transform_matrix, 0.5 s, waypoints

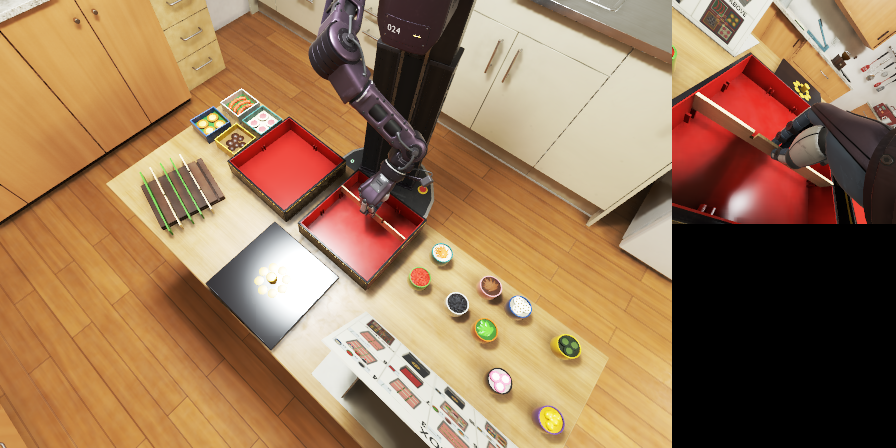R 492 101 65, 6 -4 -100, 91 -41 7, 0, tips 13 32 105, 21 44 106, 6 46 105, -8 35 50, -18 34 45. Base. Camera 953 211 879, -42 -19 -89, -45 89 2
matrix: 0.409 0.911 0.057 0.492 0.913 -0.407 -0.035 0.101 -0.009 0.066 -0.998 0.065; gripper: 0.000; thumb: 0.013 0.032 0.105; index: 0.021 0.044 0.106; middle: 0.006 0.046 0.105; ring: -0.008 0.035 0.050; little: -0.018 0.034 0.045
base: 0.000 0.000 0.000

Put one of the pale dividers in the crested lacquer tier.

matrix: 0.383 0.922 0.056 0.493 0.924 -0.382 -0.032 0.102 -0.008 0.064 -0.998 0.060; thumb: 0.014 0.039 0.102; index: 0.019 0.040 0.105; middle: 0.005 0.043 0.104
